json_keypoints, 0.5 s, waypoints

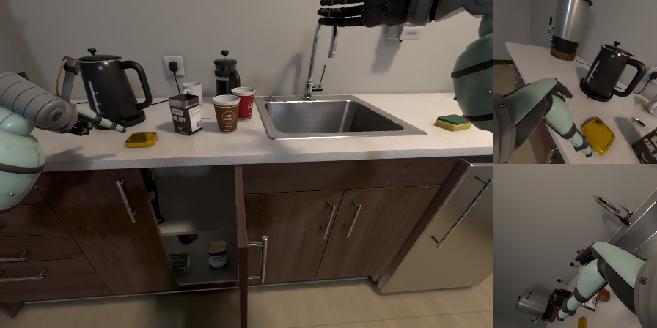R 620 -201 1251, 23 97 4, 97 -23 -11, 96, tips 15 -12 123, 21 106 124, 4 106 125, -13 107 122. L 650 320 996, 70 -31 -64, -41 -91 0, 72, tips 15 12 123, 15 -106 124, 6 -43 74, -10 -40 66. Camera 136 -6 1196, 84 -6 -54, -7 -100 0
{"right": {"points": [591.8, -317.5, 1246.5, 563.4, -187.8, 1257.2, 675.7, -214.0, 1244.6], "thumb": [14.9, -12.0, 123.1], "index": [21.1, 105.6, 124.2], "middle": [3.9, 106.3, 125.3], "ring": [-12.6, 106.7, 121.6]}, "left": {"points": [565.9, 357.9, 1073.2, 631.4, 278.4, 996.5, 668.6, 362.3, 996.2], "thumb": [15.1, 12.3, 123.0], "index": [15.4, -105.5, 123.8], "middle": [6.0, -43.4, 74.3], "ring": [-10.1, -40.0, 66.2]}}

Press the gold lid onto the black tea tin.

{"right": {"points": [591.8, -317.7, 1246.3, 563.4, -187.9, 1257.0, 675.7, -214.1, 1244.5]}, "left": {"points": [582.7, 340.5, 1069.6, 648.6, 267.5, 986.9, 679.0, 353.9, 985.6], "thumb": [15.0, 11.9, 123.1], "index": [15.5, -105.6, 124.1], "middle": [5.9, -43.2, 74.9], "ring": [-10.1, -39.9, 66.2]}}
